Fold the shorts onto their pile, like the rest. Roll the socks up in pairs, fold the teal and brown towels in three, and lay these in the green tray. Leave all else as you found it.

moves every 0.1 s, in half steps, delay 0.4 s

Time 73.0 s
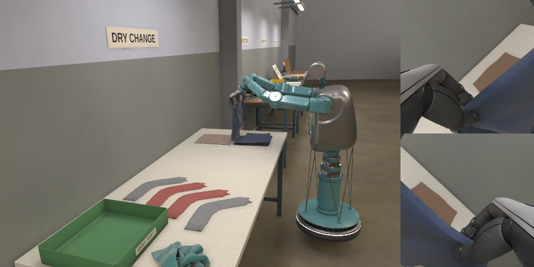C515 R579606885500600500406500535003t514532625i522549625m501550626e670584888 L563606842500600500594500465003t514468625i521450626m503448625e628587782

R500500500 B526501500
B537500500
R493506503499500497500 B538500500
B527500500
hold
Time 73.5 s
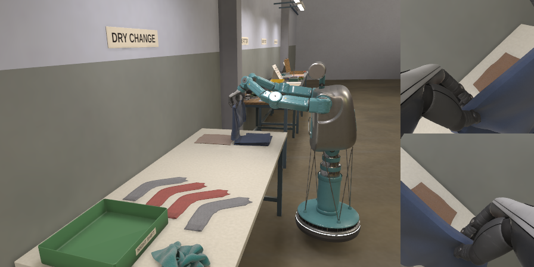C515 R579606885499600500406499535003t514532625i522549625m501550626e668584889 L562606842500600500594500465003t514468625i521450626m503448625e627587782

hold
hold
hold
hold
hold
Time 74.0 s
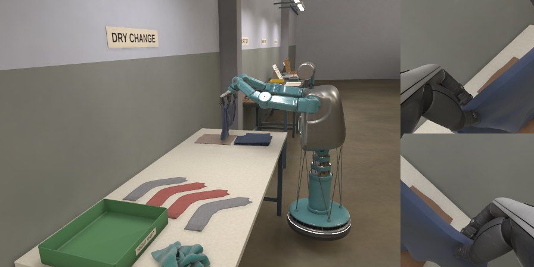C515 R563607891501600500406501535003t514532625i522549625m501550626e653584894 L547607848501600500594499465003t514468625i521450626m503448625e612587787

hold
hold
hold
R500500500 L500500500
hold
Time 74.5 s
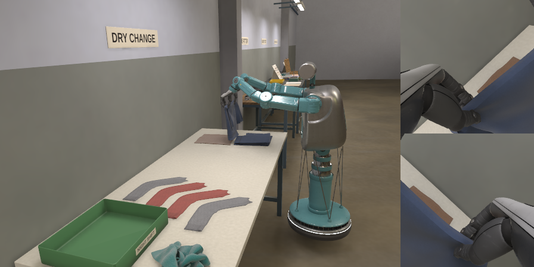C515 R564607891500600500406500535003t514532625i522549625m501550626e654584894 L548607848500600500594500465003t514468625i521450626m503448625e613587787

hold
hold
hold
hold
hold
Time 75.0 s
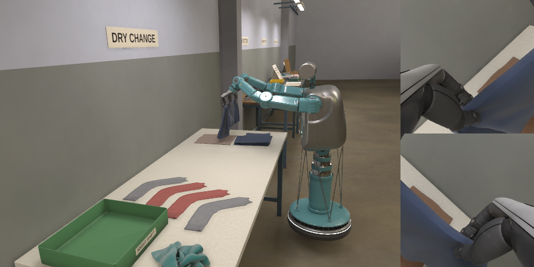C515 R564606891500600500406500535003t514532625i522549625m501550626e654584894 L548606848500600500594500465003t514468625i521450626m503448625e613587787

hold
hold
hold
hold
hold
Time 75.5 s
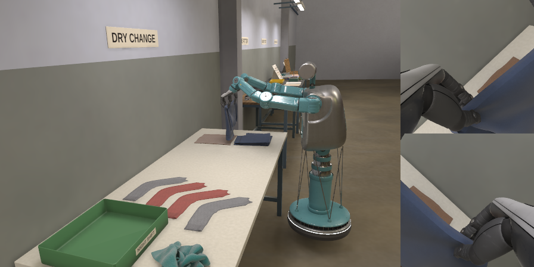C515 R564606891500600500406500535003t514532625i522549625m501550626e654584894 L548606848500600500594500465003t514468625i521450626m503448625e613587787

hold
hold
hold
hold
hold
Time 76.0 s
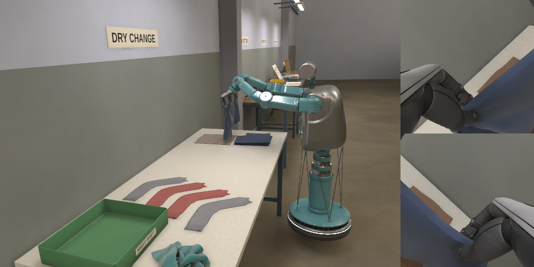C515 R564606891500600500406500535003t514532625i522549625m501550626e654584894 L548606848500600500594500465003t514468625i521450626m503448625e613587787

hold
hold
hold
hold
hold
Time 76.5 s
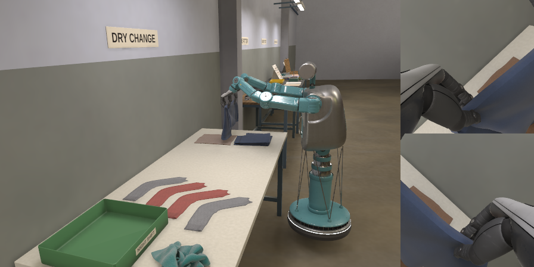C515 R564606891500600500406500535003t514532625i522549625m501550626e654584894 L548606848500600500594500465003t514468625i521450626m503448625e613587787

hold
hold
hold
hold
hold
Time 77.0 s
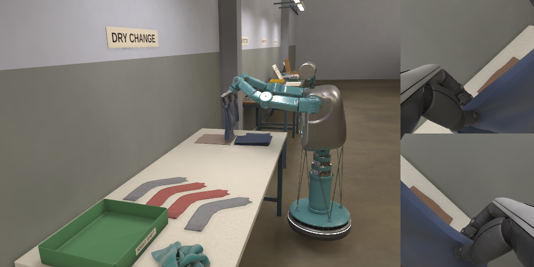C515 R564606891500600500406500535003t514532625i522549625m501550626e654584894 L548606848500600500594500465003t514468625i521450626m503448625e613587787

hold
hold
hold
hold
R500500500 L500502500
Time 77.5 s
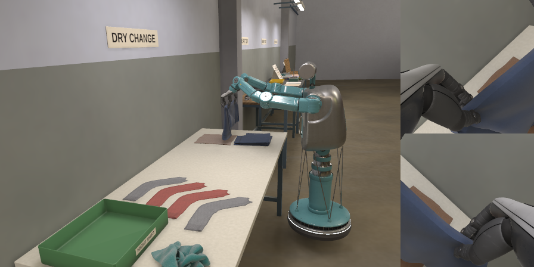C515 R564606891500600500406500535003t514532625i522549625m501550626e654584894 L548606848500600500594500465003t514468625i521450626m503448625e613587787

R502510501 L503510499
R504520501 L506520499
R507526500 L506526499
R510526500 L508526498
R517520497498500499500 L515520496
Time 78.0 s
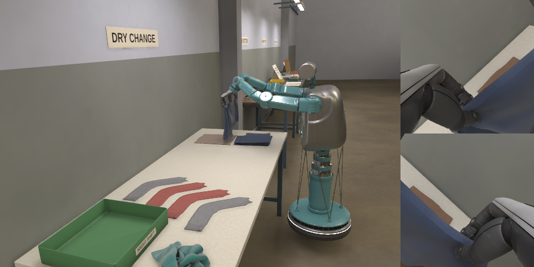C515 R564606891500600500406500535003t514532625i522549625m501550626e654584894 L548606848500600500594500465003t514468625i521450626m503448625e613587787

R523514494498500496500 L521514490499500497500
R530510489496500495500 L528510488497500493500
R535508488497500493500 L536508486498500492500
R538510487497500493500 L538510487497500493500
R535512488497500493500 L536512486497500493500
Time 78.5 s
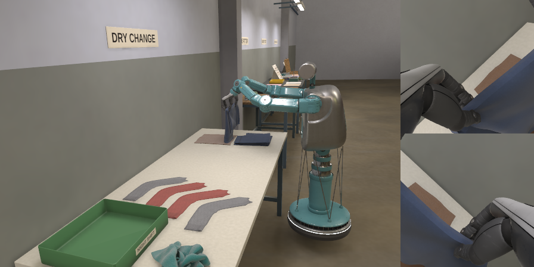C515 R566613890500600500406500535003t514532625i522549625m501550626e656590899 L550612847500600500594500465003t514468625i521450626m503448625e611594784

R533514487 L533516487e494514474
R533516487498500496500 L533518487499500494500e492508470
R532518488498500496500 L532518488e493504468
R531520490499500494500 L530520489498500496500e493504471
R528520490 L527520489e495510475
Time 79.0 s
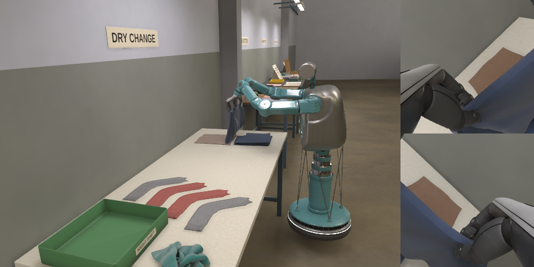C515 R575615887505600498407505535003t514532625i522549625m501550626e658595905 L559615844505600498593495465003t514468625i521450626m503449625e610600779

R524522490 L526522491
R522522493 L523522491
R521522495 L520522492
R516520494 L517518492
R513516495 L513516495
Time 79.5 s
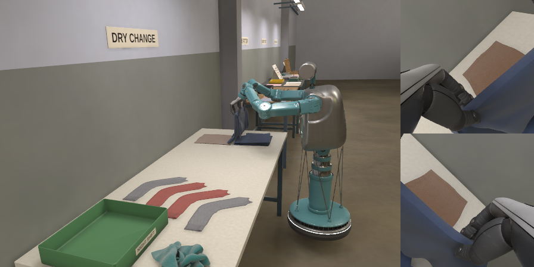C515 R583620884508600497407508535003t514532625i522549625m501550626e661600909 L567620841507600497593492465003t514468625i521450626m503449625e608602771

R509508497 L507510497
R503502499 L503504499
R500500500
hold
hold
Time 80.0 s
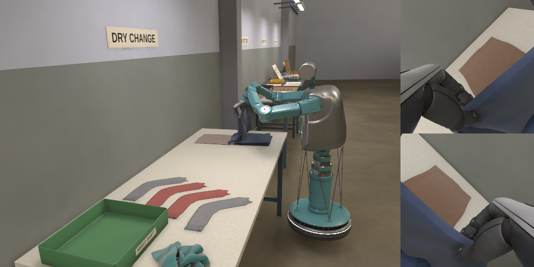C515 R588626882508600497407509535003t514532625i522549625m501550626e664605912 L572626839508600497593492465003t514468625i521450626m503449625e608607767

hold
hold
hold
hold
hold
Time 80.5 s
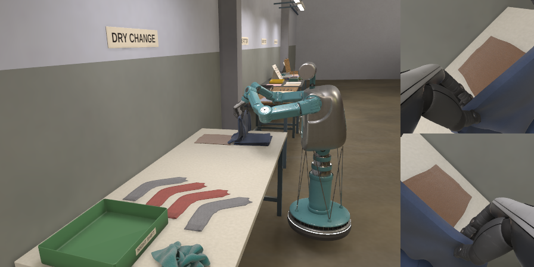C515 R589627882508600497407509535003t514532625i522549625m501550626e664605912 L573627839508600497593492465003t514468625i521450626m503449625e608608767

hold
R509502497 L509500497
R519504494499500502500e511502512 L520502492
R526504491 L525506488502500501500
R527506489501498503500 L525506488
R528510488 L527508489
R530510489 L530508489499500502500
R531510490502500501500 L532510488501500503500
R532512488501500503500 L532514488
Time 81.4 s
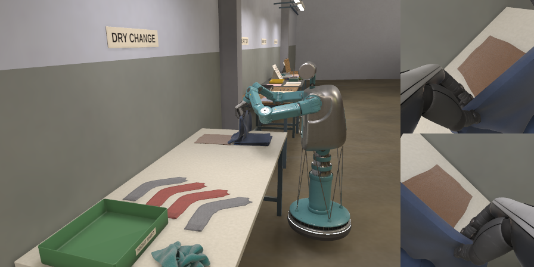C515 R592627881507600497407508535003t514532625i522549625m501550626e666606914 L575627838507600497593492465003t514468625i521450626m503449625e608609765

R532516488501500503500 L532516488502502501500e500506476
R534518489501500503500 L533518487501502503500e497496469
R533520487501500506500 L533520487501500506500e499502473
R533524487503500507500 L533522487501500506500
R534526489504500505500 L535526488502500504500
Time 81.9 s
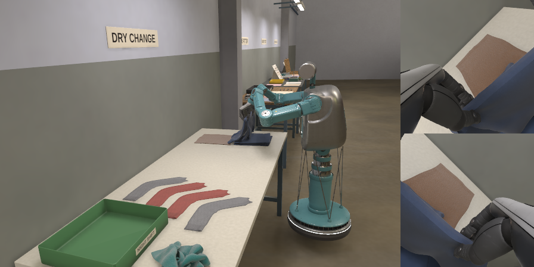C515 R600630877505600498406505535003t514532625i522549625m501550626e669610917 L584630834505600498594495465003t514468625i521450626m503449625e609613761

R534528489502500504500 L533530487504500505500
R532530488501500506500 L533530487503500507500
R533532487501500506500 L533530487501500506500
R532532488503500507500 L532532488501500506500
R532530488503500507500 L532532488503500507500
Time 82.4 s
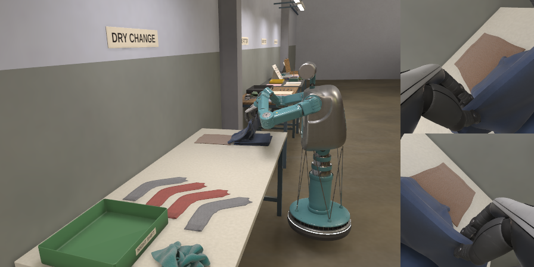C515 R609636874500600500406500535003t514532625i522549625m501550626e674615920 L593636831500600500593500464003t514468625i521450626m503449625e609616755

R532532488504500508500e519518508 L532532488503500509500
R532532488503500509500e519516508 L532530488503500509500
R530532489503500509500 L530530489504500508500
R530532489503500507500 L530532489503500507500
R528530490503500507500 L530532489502500508500
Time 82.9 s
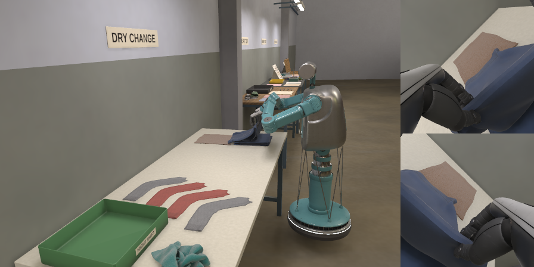C515 R617644871494600502406493535003t514532625i522549625m501550626e679622922 L601644828494600503593507465003t514468625i521450626m503449625e612623750

R528530490503500509500 L528530490503500509500
R527528489503500509500 L527528489504500508500
R527528489504500508500 L527526489503500507500e510514490
R526526491503500507500 L524526490502500508500e507512493
R525524493503500507500 L523524491502500508500
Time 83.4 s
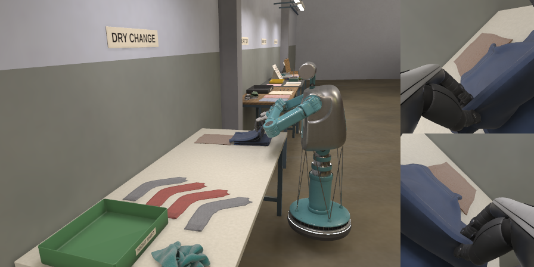C515 R625653868486599505407485535003t514532625i522549625m501550626e684627923 L609653825486599506592515465003t514468625i521450626m503448625e615629747

R522524493503500507500 L523524491503500507500
R520522492503500507500 L522520493503500507500e517526492
R520520492503500507500 L519520494503500507500
R516516494503500507500 L516516494501500506500
R509510497 L509510494
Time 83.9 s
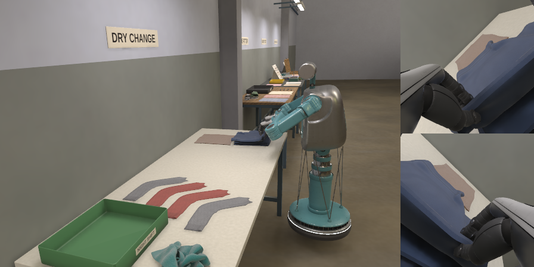C515 R632660866478597508409477534003t514532625i522549625m501550626e688633922 L615660822478597508591523466003t514467625i521450626m503448625e618633745

L504504498
hold
hold
hold
hold
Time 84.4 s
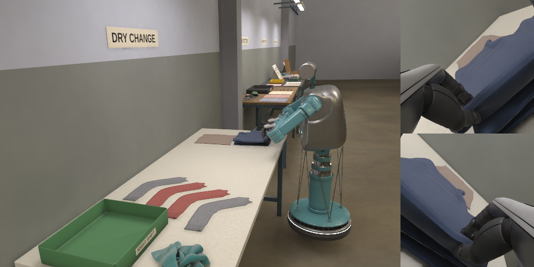C515 R636664864472596510410471534003t514532625i522549625m501550626e691636921 L619664821473596510590529466003t514467625i521449626m503448625e621638744

R500498500499500497500i497479490 Lt504467487i498521490
Rt503523491i498490495m503496496 L500498500501500498500t503478492i499511495m501502498
R500496500498500496500t502502498i500511501m502512499 L500498500499500497500t501498498i500491500m501489500
R500496500498500496500t501487500i500524501m501522500 L500498500498500496500t501513499i500480500m501483500
R500496500499500494500t501484500i500523499m501518500 L499496502499500494500t500517500i500478499m500480500
R500498500499500494500t501485500i500518498m501515500 Lt500517500i500481499m500485500
R499498502498500496500t500494500i500507499m501506500 L498498499498500496500t500506500i500492499m500493500
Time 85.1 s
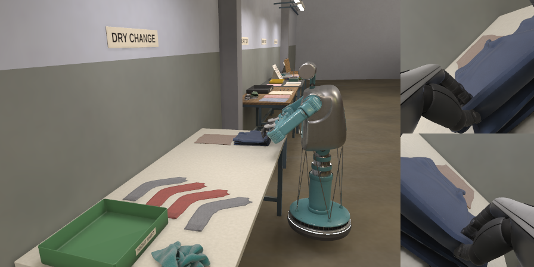C515 R636664864474596510410472534004t514532625i521551626m503552626e690636921 L619664821474596510590528466004t515467625i521448626m504446626e621638744

R499498502498500496500t500499500i500501500 L498498499498500496500i500499500
R500498500498500496500t500501500 L499496502498500496500
R498498499498500496500 L499496502499500494500t500499500
R500496500499500494500 L500498500499500494500
R500496500 L500498500498500496500
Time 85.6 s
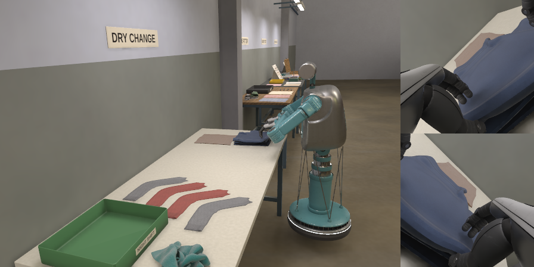C515 R636663864478597508409477534044t515517624i521576625m504575625e690635921 L619663821478597509591524466044t515483624i521424625m504425625e621638744

R500498500499500497500
hold
hold
R500478500498500496500e487486501 L499478502499500494500
R497456501497500491500e474476499 L497456501498500489500
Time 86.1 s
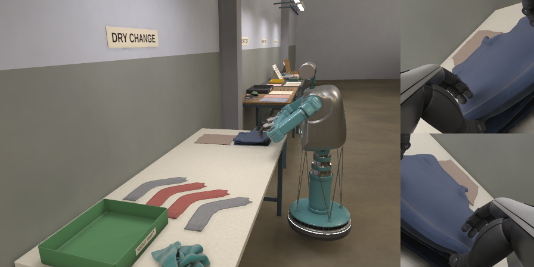C515 R636663864482598507408481534042t515518624i521575625m504575626e689635921 L619663821482598507592520465042t515482624i521425625m504425626e620637744

R494438501495500487500e466470496 L497438501495500487500e474462524
R496432502495500487500e461456500 L496432499493500485500e459430525
R495426507494500484500e460432509 L491424499492500483500e452408518
R492422512494500484500e465414515 L486422495492500483500e461406507
R491418516494500484500e476406520 L483420493494500484500e471408497
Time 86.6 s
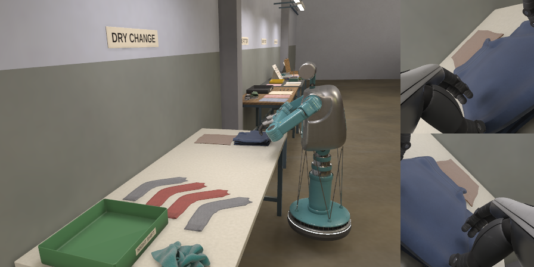C515 R636657864487599505407486535042t515518624i521575625m504575626e686632921 L619657821487599506593514465042t515482624i521425625m504425626e619635746

R493420522494500484500e490404522 L481420489494500484500e477408487
R492424526494500484500e501408523 L476424486494500484500e486408478
R489430526494500484500e511414522 L473430486494500484500e493414475
R490440525495500487500e515426517 L476440486495500487500e498426474
R493450522495500489500e515442513 L479452488495500489500e500442478
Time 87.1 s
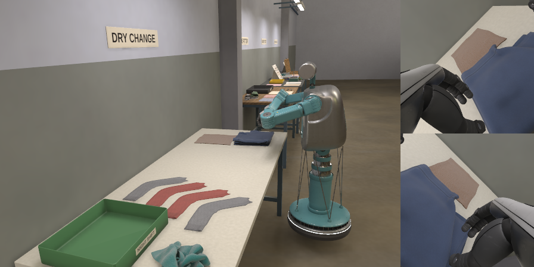C515 R634636867501600500406501535042t515518624i521575625m504575626e678614924 L617636820501600500594499465042t515482624i521425625m504425626e609614749

R497470515e510468507 L487472494e502468487
R498490506e505488503
hold
L500500500
hold
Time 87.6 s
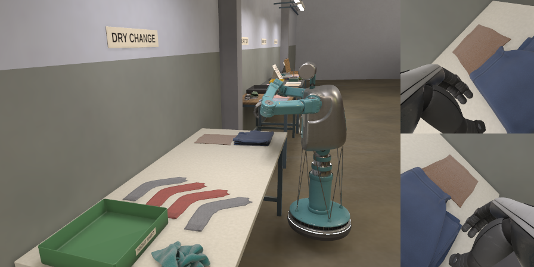C515 R633621873512599495407513535042t515518624i521575625m504575626e680593929 L612621816512599496593487465042t515482624i521425625m504425626e607593744

B500502500
B500507499
B500512498
L498502496501500498500 B500516498
B500521498
L500500500 B500526497
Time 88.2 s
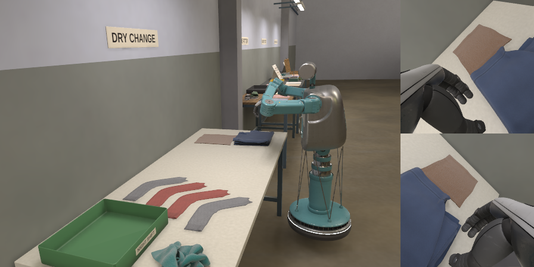C515 R633620873512599495407513535042t515518624i521575625m504575626e681592929 L611620816513599495593486465042t515482624i521425625m504425626e607592743

B500530496
B500534496
B500538495
B500542494
B501546494
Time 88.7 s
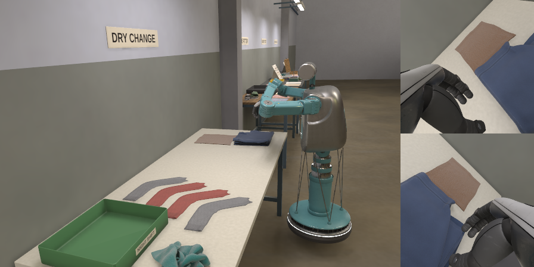C515 R630620865512599495408513536042t515518624i521575625m504575626e678592921 L607620808514599495592486464042t515482624i521425625m504425626e603592735

B501550494
B500553494
B500556493
B501560492
B501563492
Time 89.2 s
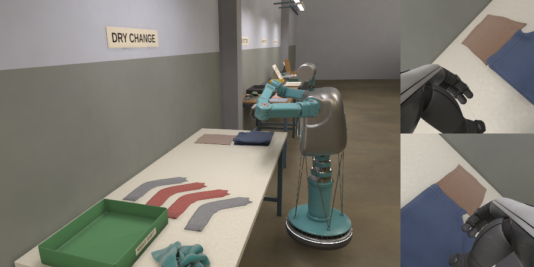C515 R623620847512599494408513537042t515518624i521575625m504575626e672592901 L600620790513599495592486463042t515482624i521425625m504425626e594592717

B501565492
B500567492
B500568491
B501570491
B501572491
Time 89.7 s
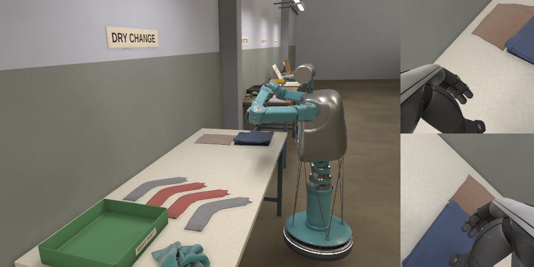C515 R614620823512599494409513540042t515518624i521575625m504575626e663592873 L589620767513599495591486460042t515482624i521425625m504425626e579592691

B501573491
B501574491
B501574491
B501575491
B501575490
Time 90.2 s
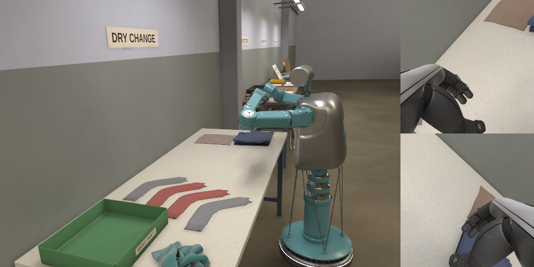C515 R598620788512599494411513543042t515518624i521575625m504575626e651592840 L572620733513599494589486457042t515482624i521425625m504425626e561592661

B501574490
B501573491
B500572491
B500571491
B501569491
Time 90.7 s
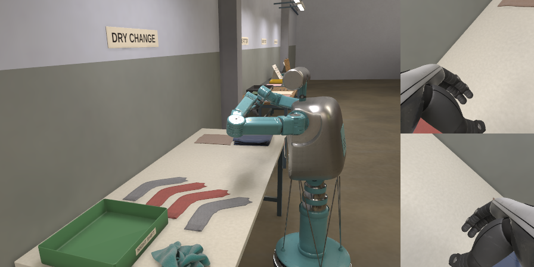C515 R582620755512599493412513546042t515518624i521575625m504575626e637592805 L554620701513599494588486454042t515482624i521425625m504425626e541592629

L500500500 B501567492
B501565492
B501563492
B500560492
B500557493
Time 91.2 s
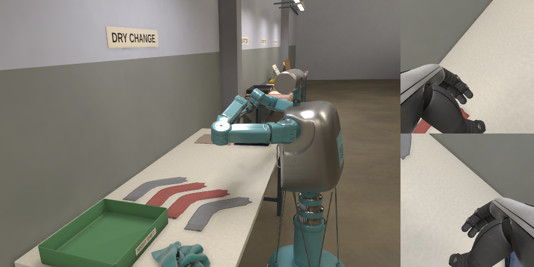C515 R566620723511599493414513549042t515518624i521575625m504575626e622592771 L536620670513599493586486451042t515482624i521425625m504425626e520592599

B501553494
B501550494
B500547494
B500543494
B500539495
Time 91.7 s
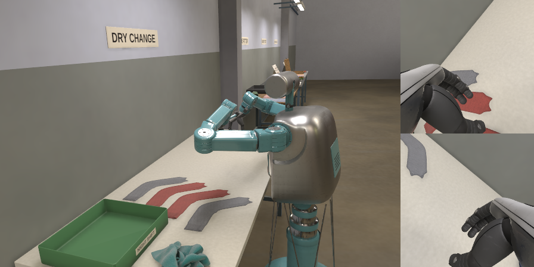C515 R552620699511599493415514551042t515518624i521575625m504575626e609592743 L520620646513599493585486449042t515482624i521425625m504425626e501592573

B500535496
B500531496
B500526497
B500521497
B500517498
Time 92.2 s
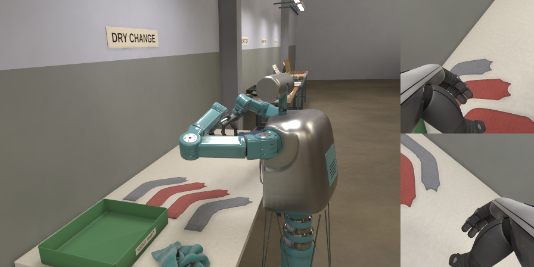C515 R540620678511599493417513553042t515518624i521575625m504575626e598592722 L507620627512599493583486447042t515482624i521425625m504425626e487592555

B501512498
B500508499
hold
hold
hold
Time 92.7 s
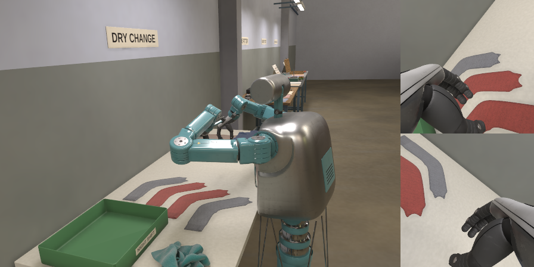C515 R533620667511599492417513555042t515518624i521575625m504575626e592592711 L499620615512599493583486446042t515482624i521425625m504425626e479592545

hold
hold
hold
hold
R475508490501492503500t500499500i500501500m500501500e491488496 L470506487502500501500t500502500i500497500m500497500e502490465
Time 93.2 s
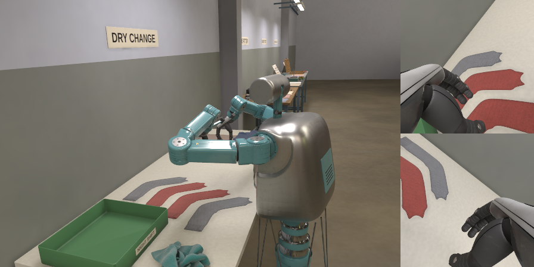C515 R532620665511599492417513555042t515518624i521575625m504575626e591592709 L498620614512599493583486445042t515482624i521425625m504425626e478592544

R451514479501482503500e478488490 L438512474501498503500e499492434
R434522472502476504500e465502483 L416518464502498504500e503506425
R430528471501472506500e462516481 L411526463504498505500e508520425
R427536472500468507500 L407534463504498505500
R428544470500466507500 L404540463504498505500
R428552470502466508500e468546480 L404550466503498507500
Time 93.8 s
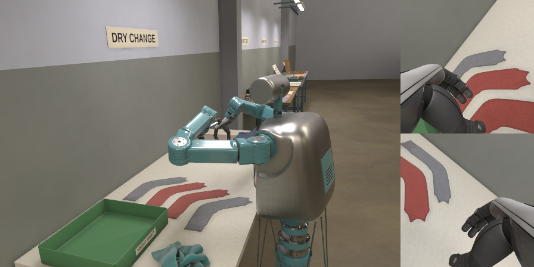C515 R529621664510599493415513551043t515518624i521575625m504576626e589590708 L494621612511599493583486446044t515483624i521424625m504423626e478591537

R432558472502464508500 L408556468504498508500
R438564477502462508500 L414562473504498508500
R445566482502462508500 L421566477504498508500
R454570486502462508500 L430570486504496508500
R462574491502464508500 L439572494
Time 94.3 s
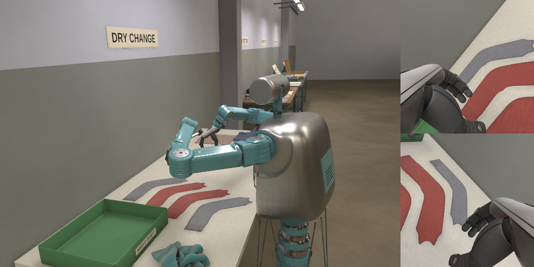C515 R508632656507600497403508523044t515517624i521576625m504576626e579597703 L467631602507600496584492447046t515484624i521422625m504422626e481597519

R472576495500472507500 L447574503502498504500
R478576497499482504500 L457576507502500504500
R484578499499490502500e499534487 L464580507
R488578499500492500500 L471582507
R492574502500494500500 L477576509
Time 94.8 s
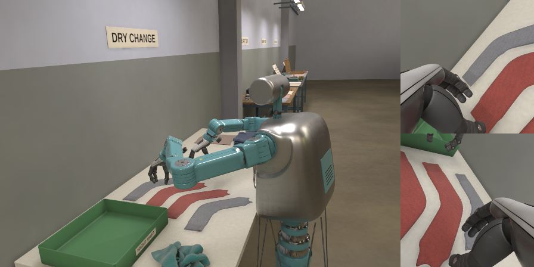C515 R494649651502600500401502489044t515517624i521576625m504576626e575608698 L446648597502600499586498449046t515484624i521422625m504422626e483605514

R494564501500496500500 L483566508
R497538501 L491540503
R500512500501498503500
hold
R500500500500500500500
